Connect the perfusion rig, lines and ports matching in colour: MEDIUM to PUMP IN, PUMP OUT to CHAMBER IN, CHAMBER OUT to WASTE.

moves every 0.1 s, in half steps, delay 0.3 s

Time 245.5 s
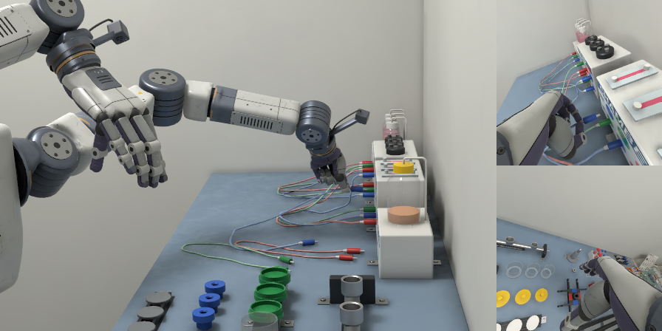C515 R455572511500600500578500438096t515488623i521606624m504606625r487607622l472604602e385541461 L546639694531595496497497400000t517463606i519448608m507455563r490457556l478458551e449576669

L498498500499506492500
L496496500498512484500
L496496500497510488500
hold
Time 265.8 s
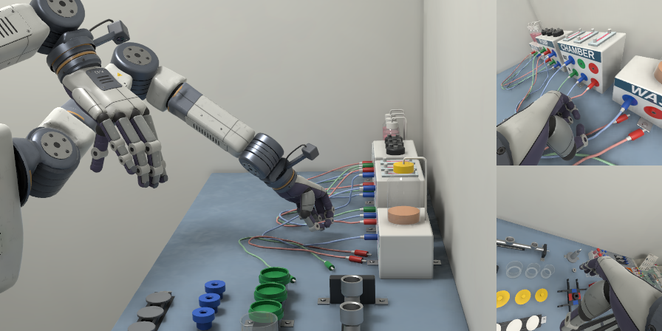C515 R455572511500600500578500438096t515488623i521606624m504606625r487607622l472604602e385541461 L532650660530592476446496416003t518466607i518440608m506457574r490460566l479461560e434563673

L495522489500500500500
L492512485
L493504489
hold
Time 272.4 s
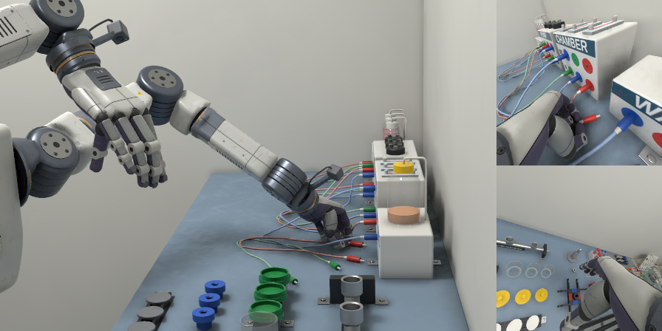C515 R455572510500600500578500438096t515488623i521606624m504606625r487607622l472604602e385541461 L543660662539591483460501409000t518464606i519446608m507457574r490460566l479461560e446575670

Lt500494497i501506496m500500497r500500497l501500497
Li501507496
Lm500500497r500500497l501499497
Lm500500497r500500497l501500497
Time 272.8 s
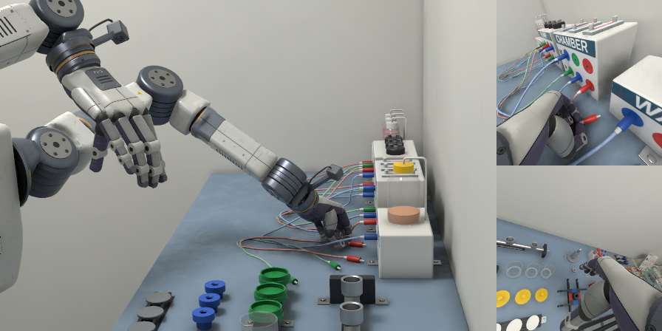C515 R455572510500600500578500438096t515488623i521606624m504606625r487607622l472604602e385541461 L543660662539591483460501409000t518463606i519447608m507457574r490460566l479461559e446575670

Lm500500497r500500497
Lm500500497r500500497l500500498
Lt500494497m500500497r500500497l500500498
L500500498
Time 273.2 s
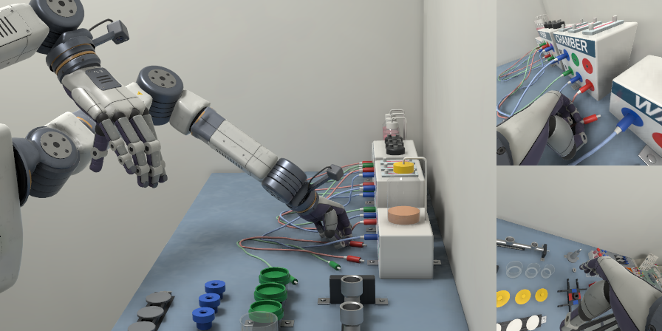C515 R455572510500600500578500438096t515488623i521606624m504606625r487607622l472604602e385541461 L543660662539591483460501409000t518463606i519448608m507457570r490460562l479461555e446575670

L494480499m500500497r500499497l500499498
L488454501t500495498i501505497m500500497
L481428504t500497498i501504498
L477416505t500498499i500503499m500499499r499498500l500499500
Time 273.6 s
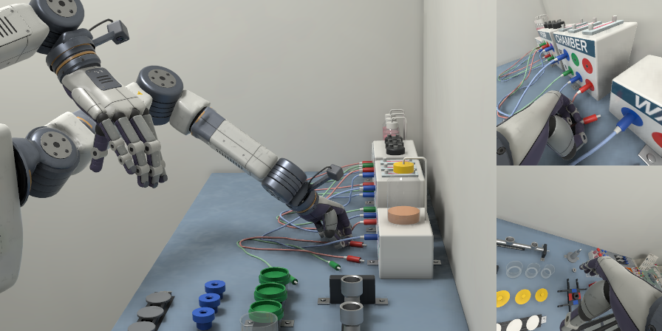C515 R455572511500600500578500438096t515488623i521606624m504606625r487607622l472604602e385541461 L543659662539591483459500409000t518463606i519448608m507456567r490460559l479461553e446575670

L481422508500490502500m499499501r499499501l500499501
L486440514498478504500t500497499m499500502l500500502
L495464524497470506500i501504498r500500501
L504482535497466508500i501503498r500500501
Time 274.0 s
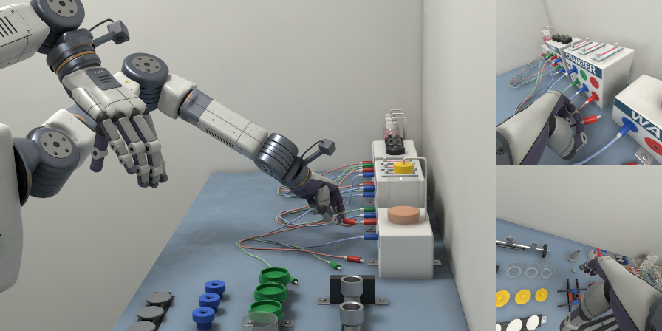C515 R455572510500600500578500438096t515488623i521606624m504606625r487607622l472604602e385541461 L539644663539591484460501408000t518463606i519448608m507456564r490458557l479459552e440568672

L512496536497466508500m500500501
L518502532499468506500
L526506519499476506500
L532506506500486504500
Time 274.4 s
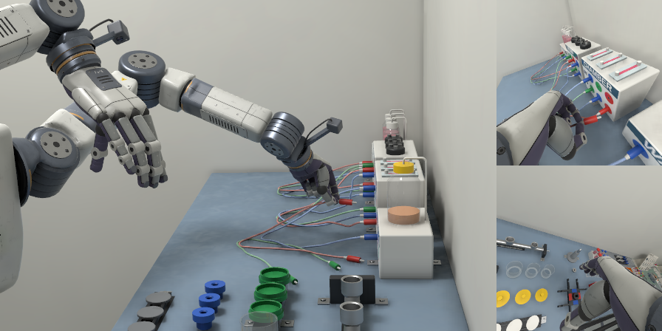C515 R455572510500600500578500438096t515488623i521606624m504606625r487607622l472604602e385541461 L538637669538592490481497402000t518463606i519448608m506456566r490458559l478459554e439566672

L522504499
hold
L500500500
hold
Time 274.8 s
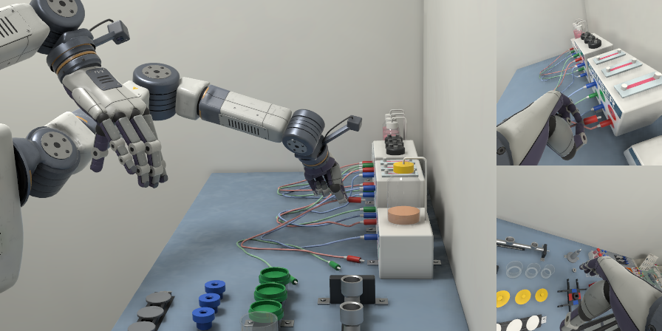C515 R455572511500600500578500438096t515488623i521606624m504606625r487607622l472604602e385541461 L543638672536593495497496400000t518463606i519448608m506456566r490458559l478459554e446573670

hold
hold
hold
hold
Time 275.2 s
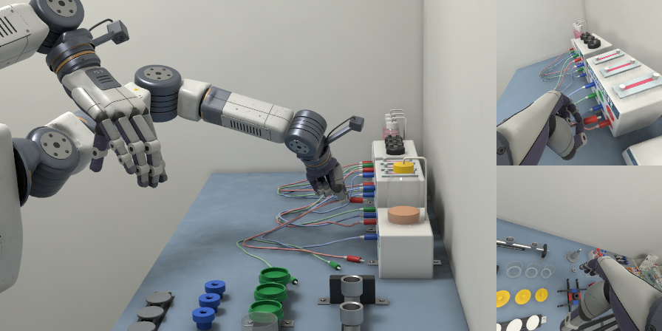C515 R455572511500600500578500438096t515488623i521606624m504606625r487607622l472604602e385541461 L544638672536593495497496400000t518463606i519448608m506456566r490458559l478459554e447574670

L512496499
L522494501
L520498498
L514500500
L516500498
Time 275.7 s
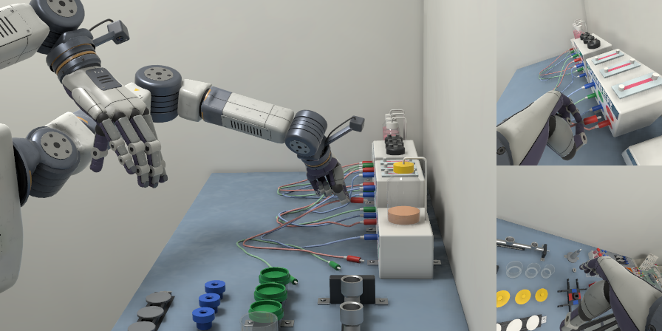C515 R455572511500600500578500438096t515488623i521606624m504606625r487607622l472604602e385541461 L545638672536593495497496400000t518463606i519448608m506456566r490458559l478459554e448574669

L520498498
L514500498
hold
Lt502496498i501504498
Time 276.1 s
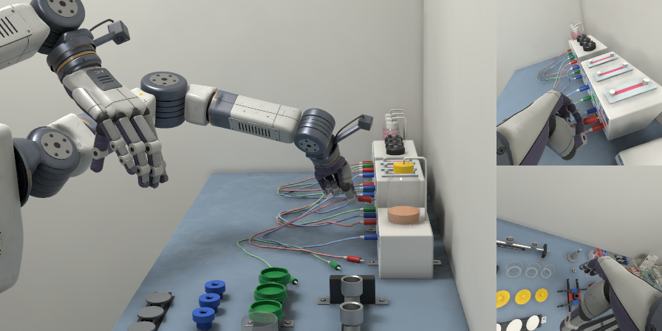C515 R455572511500600500578500438096t515488623i521606624m504606625r487607622l472604602e385541461 L549638672536593495497496400000t517463606i519448608m506456566r490458559l478459554e451577668

Lt502495498i501505498m500499499r500500499l501500499
Lt502494497i501506497m500499498r500499498l500499498
hold
Lt502493496i500507496m500500498r500499498
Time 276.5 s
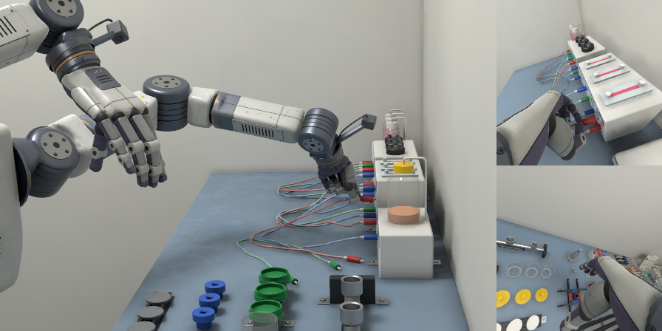C515 R455572511500600500578500438096t515488623i521606624m504606625r487607622l472604602e385541461 L550638672536593495497496400000t516463606i520448608m506456566r490458559l478459554e452579668

Ll500500499
Lm500500498
hold
hold
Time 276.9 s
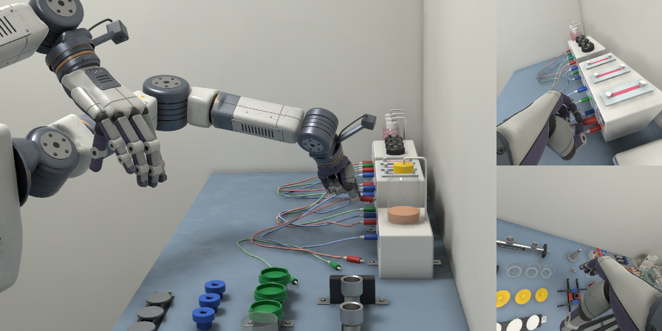C515 R455572511500600500578500438096t515488623i521606624m504606625r487607622l472604602e385541461 L550638672536593495497496400000t516463607i520448608m506455564r490457557l478458552e452578668

hold
hold
L509502493
L513504490
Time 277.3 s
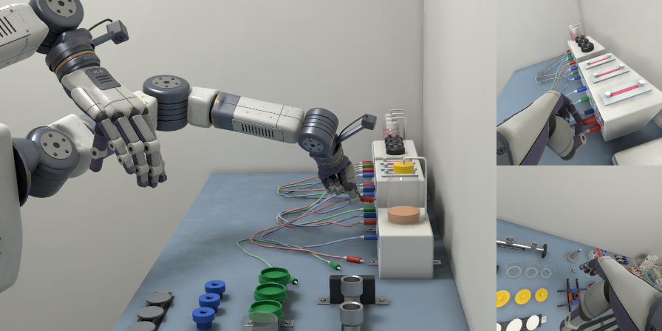C515 R455572511500600500578500438096t515488623i521606624m504606625r487607622l472604602e385541461 L550638672536593495497496400000t516463606i519448608m506455563r490457556l478459551e452579668

L517504490
L521506491
L526506489
L524506489500500500500
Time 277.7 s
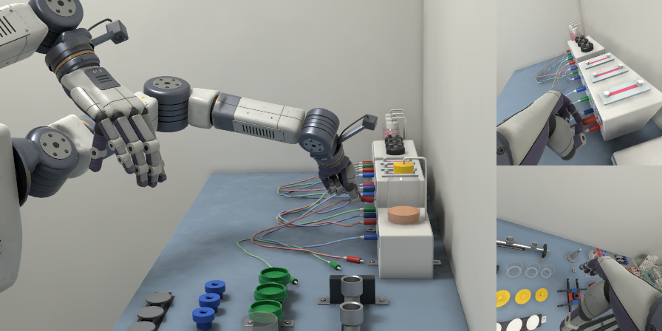C515 R454572511500600500578500438096t515488623i521606624m504606625r487607622l472604602e385541461 L550638671536593496497496400000t516463606i519448608m506455562r490457556l478459551e453579667

L521504491
L519504492
L513502496
L506502499
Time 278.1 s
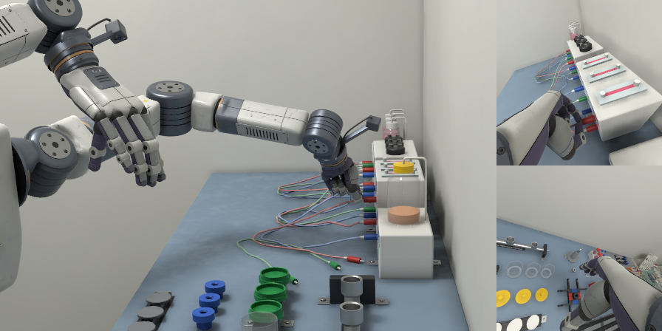C515 R454572511500600500578500438096t515488623i521606624m504606625r487607622l472604602e385541461 L551638671535593496498497400000t516462606i519447608m506455562r490457556l478459551e454581666

L502500500
L498500502
L498500502
L498500502
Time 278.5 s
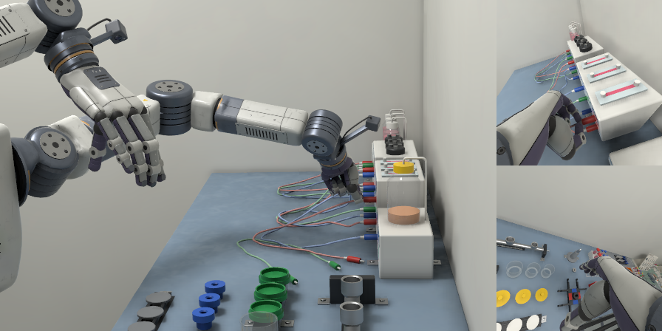C515 R454572511500600500578500438096t515488623i521606624m504606625r487607622l472604602e385541461 L551638671536593496497497400000t516462606i519447608m506455562r490457556l478459551e454581667

Lt501495498i501505498
Lt501497499i501503499m500500501l501500501
Lm500500503r500500501
L500500500t501495498i501504498r500501502l501501502
L502502498t501496498i500503498
Lt501498499i500500499m500501503r500501502
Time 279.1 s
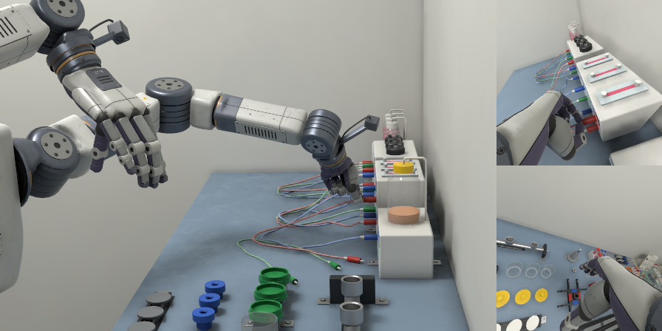C515 R455573510500600500578500438096t515488623i521606624m504606625r487607622l472604602e385541461 L551638671536593496497496400000t517463607i519448608m506455562r490457556l478459551e453580667

Lt500502499i499494499m500500506r500500502l500500503
Lt500505500i498490500m500500504r500501507l500501503
Lm500502505
Lm500501504l500500502
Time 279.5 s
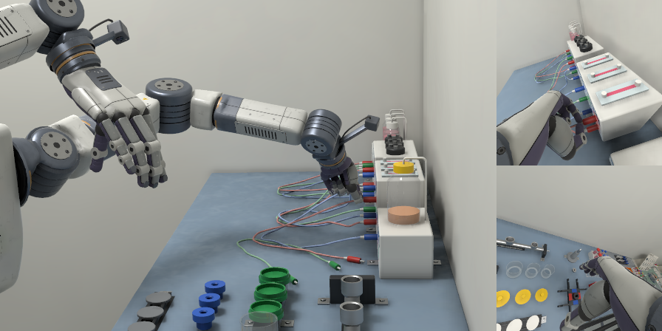C515 R455572511500600500578500438096t515488623i521606624m504606625r487607622l472604602e385541461 L551638671536593496497496400000t517463607i519448608m506456566r490458558l479460553e453580667

L498496500l500500502
L492480501r500500501
L482462500m500499501l500500502
L462464485
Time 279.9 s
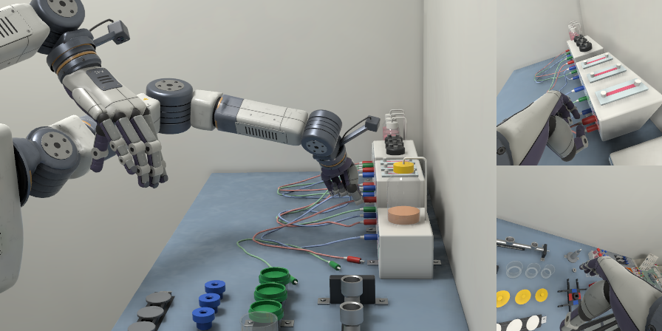C515 R455572511500600500578500438096t515488623i521606624m504606625r487607622l472604602e385541461 L551639671536593496497496400005t517468607i518438608m506457572r490459565l478460556e453580667

L446478463502498500500l501500501
L451500436502496500500
L464518415504494500500l501501501
L473530406504494500500
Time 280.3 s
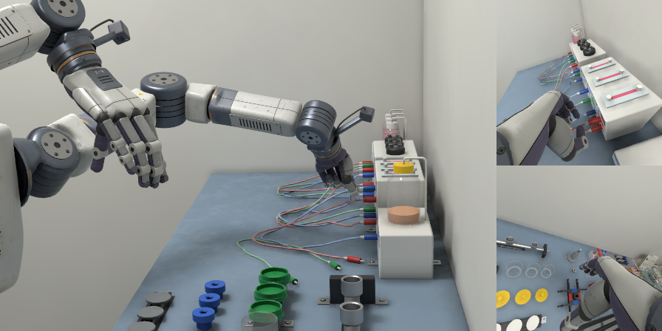C515 R455573511500600500578500438096t515488623i521606624m504606625r487607622l472604602e385541461 L547633670536593496497496400006t517468607i518438608m506457574r490459566l478460559e449576669

L477534409502494500500
L483544427502496500500
L490554448
L496558467
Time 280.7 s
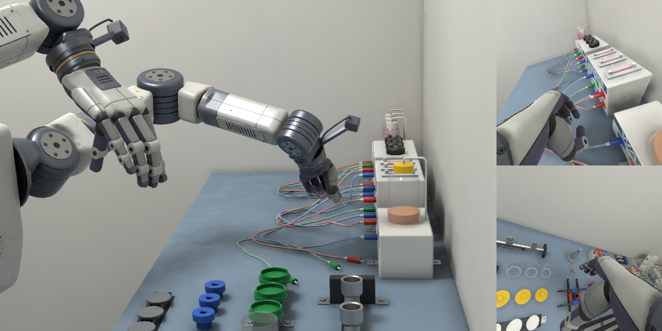C515 R455572510500600500578500438096t515488623i521606624m504606625r487607622l472604602e385541461 L539635654536593500501499400006t517468607i518438608m506456574r490459566l479461560e450576668

L502550482
L503530492
hold
L498500500
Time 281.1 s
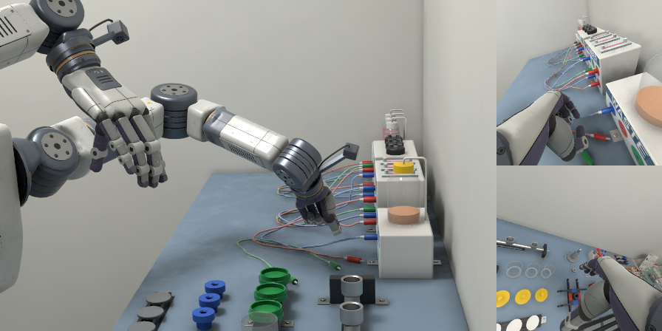C515 R455572511500600500578500438096t515488623i521606624m504606625r487607622l472604602e385541461 L536645642537593501503500400006t517468607i518438608m506456574r490459566l479461560e456583665

hold
L500504500500498500500
L506520497
L511538491500496500500
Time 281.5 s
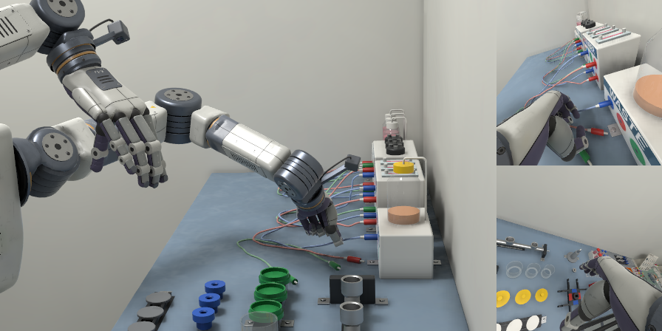C515 R455572511500600500578500438096t515488623i521606624m504606625r487607622l472604602e385541461 L537649641536593501503500400006t517468607i518438608m506456574r490459566l479461560e457585665

L511544491
L507538495
L502526498500508500500
L502516500500518500500
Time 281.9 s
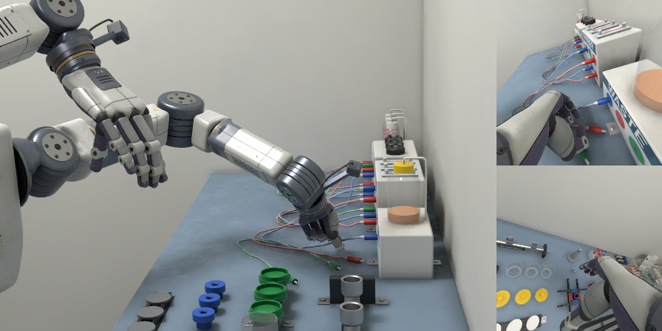C515 R455572511500600500578500438096t515488623i521606624m504606625r487607622l472604602e385541461 L538653640536593502504500400006t517468607i518438608m506456574r490459566l479461560e459587663

L502508502500528500500
L502504502500530500500
L500504502500520500500
hold
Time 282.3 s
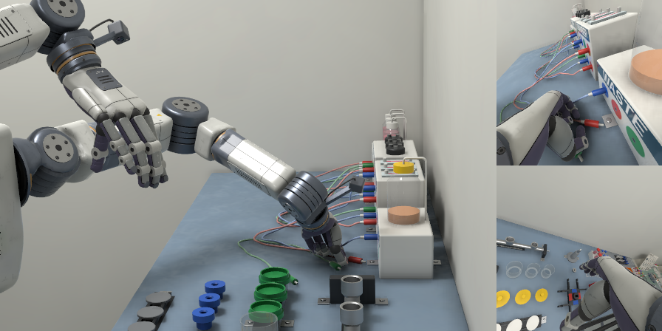C515 R455572510500600500578500438096t515488623i521606624m504606625r487607622l472604602e385541461 L539659640536593500499500400006t517468607i518438608m506456574r490459566l479461560e460589663

hold
Lt500495500i501505500
hold
Li501505500
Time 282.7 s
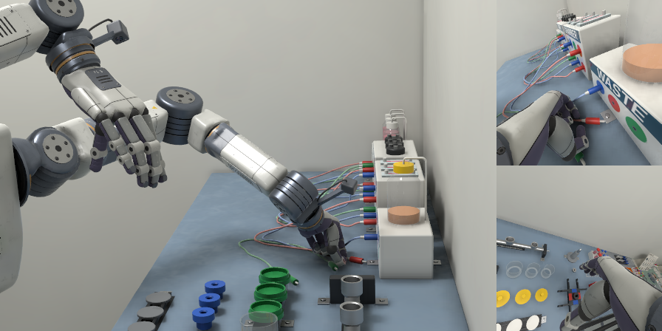C515 R455572510500600500578500438096t515488623i521606624m504606625r487607622l472604602e385541461 L539660640536593495485500401006t518468606i518438608m506456574r490459566l479461560e457585665

L502502500i500505500
Li500505500
Lt499499500i500505500
Lt500504500i501505500
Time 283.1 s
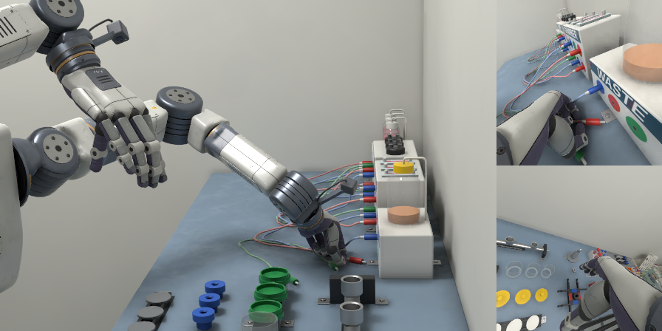C515 R455572510500600500578500438096t515488623i521606624m504606625r487607622l472604602e385541461 L539660640536593495485500401000t518464606i519442608m506456574r490459566l479461560e457585665

Li501505499
Li501505499
Lt499500500i500501499
Lt499496499i500502498m500500499r500500499l500500499
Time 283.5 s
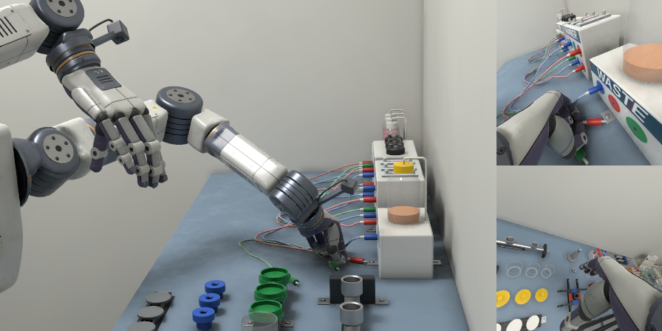C515 R455572511500600500578500438096t515488623i521606624m504606625r487607622l472604602e385541461 L539660640536593495485501401000t518464606i519446608m506456574r490459566l479461560e457585665

Lt500493498i501504497m500500497r500500497l500500497
Lt500495499i501504498l501500497
Lt500498499i500502499m500500497r500500497
Li500503499m500500497r500500497l500500498
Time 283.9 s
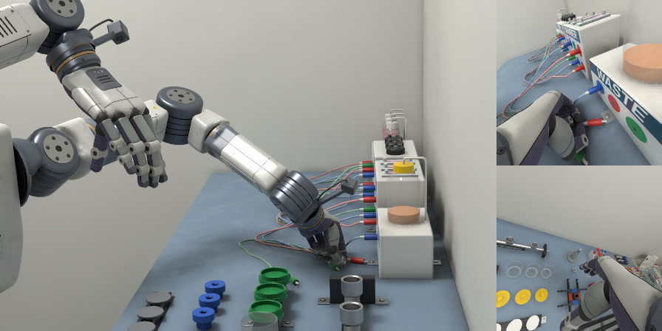C515 R455572510500600500578500438096t515488623i521606624m504606625r487607622l472604602e385541461 L539660640536593495485500401000t518466606i519449608m506456574r490459566l479461560e457585665

Lt500498499m500500497
Lt500497499m500500497r500499497l500499498
hold
hold
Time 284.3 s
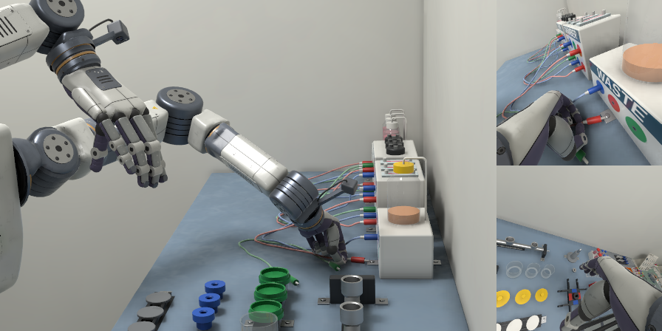C515 R455572511500600500578500438096t515488623i521606624m504606625r487607622l472604602e385541461 L539660640536593495485500401000t518464606i519450607m506456570r490460562l479461556e457585665

hold
Lt500499499i500499499m500500501r500500501l500500501
Lt500502500i499493500m500500505r499500503l500500502
Lt499504500i498489500r499500504
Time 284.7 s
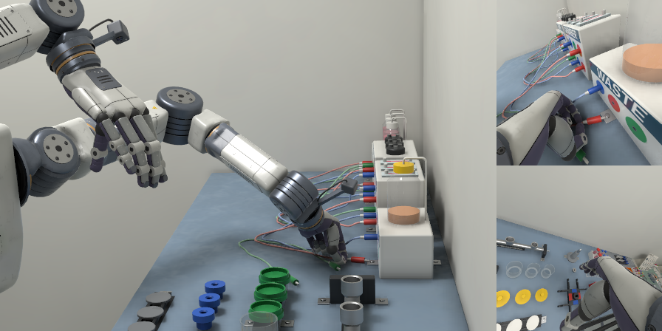C515 R455572511500600500578500438096t515488623i521606624m504606625r487607622l472604602e385541461 L539660640536593495485500401000t518464606i519450608m506456567r490459560l479460554e457585665

Lt500504501i499489501m500500505
Lt500504501i499491500r500500502l500500502
L500502500500502502500i499494500m500500502r500500502
L507500495500506500500l500500502
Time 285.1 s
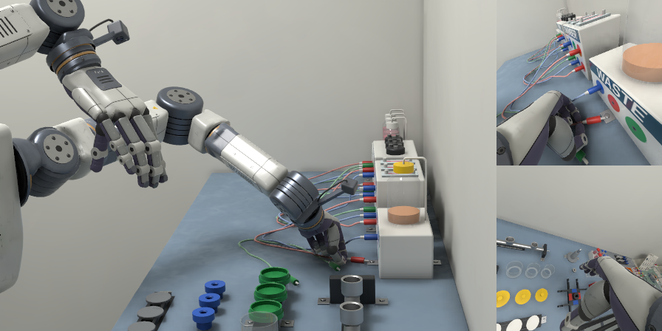C515 R455572511500600500578500438096t515488623i521606624m504606625r487607622l472604602e385541461 L539660640536593495485500401000t518465605i519444607m506456571r490459562l479460556e457585664

L511498489500508500500t499500500i500499500r500501502l501501502
Lt500493497i501508497m500500498r500501499l501501500
L504500497500502500500t501484493i503516493m500500497r500500497l501500498
Lt503478488i504521488m500500497
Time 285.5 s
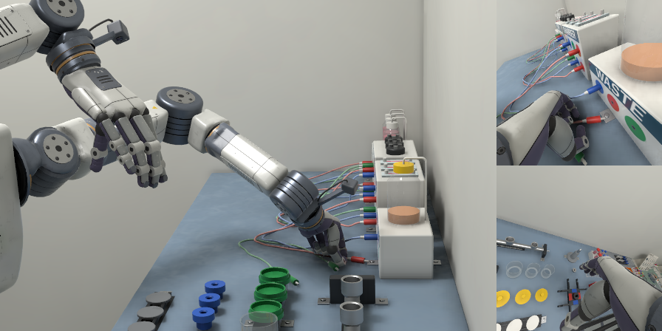C515 R455572511500600500578500438096t515488623i521606624m504606625r487607622l472604602e385541461 L539660639536593494483500401008t518468606i518435607m506456574r490459565l478460558e457585665

Lt500506503i499496503m500500502r500500502l500500502
Lt499510504i498493505m500500502r500500502l500500502
L500500500t500512505i498491505r500500502
Lt500506502i499493503m500500501r500500501l500500501
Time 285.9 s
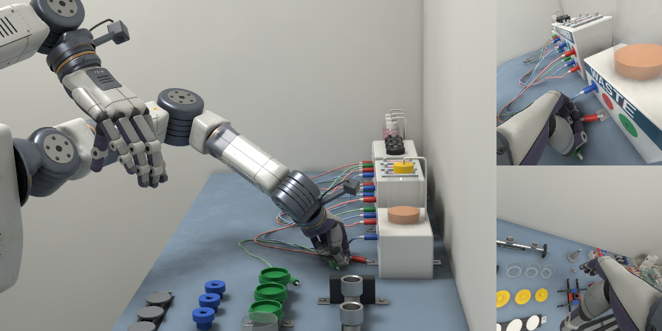C515 R455572511500600500578500438096t515488623i521606624m504606625r487607622l472604602e385541461 L540660638535593493481500402000t518460603i519444604m507456571r490459563l479461557e458585664

L500500500t500501500i499496501
Lt500498500
Lt500498499
Lt500499500i499500500
